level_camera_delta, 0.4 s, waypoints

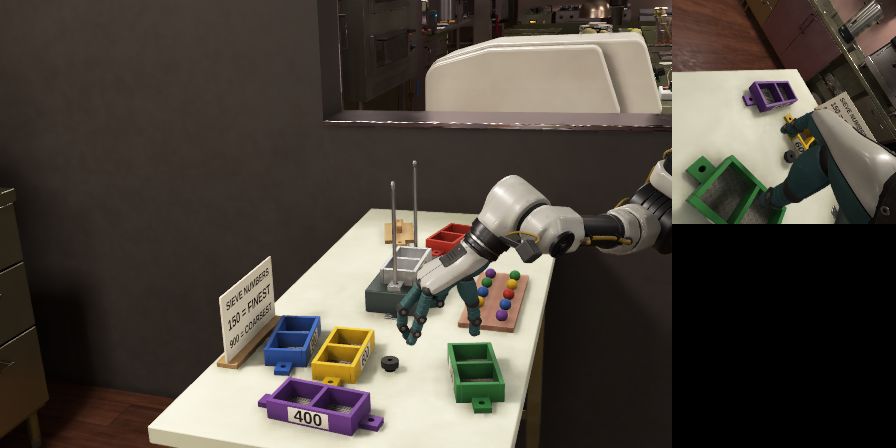R 138 516 1052, -6 99 10, -99 -4 -17, 88, tips 15 -5 124, 24 97 127, 7 99 126, -10 41 66, -22 39 59. Base. Camera 1375, -1 31 95, 100 5 0

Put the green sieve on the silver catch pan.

R554529520488523495501t500499500i500504498m500500500l500500500 B500500500
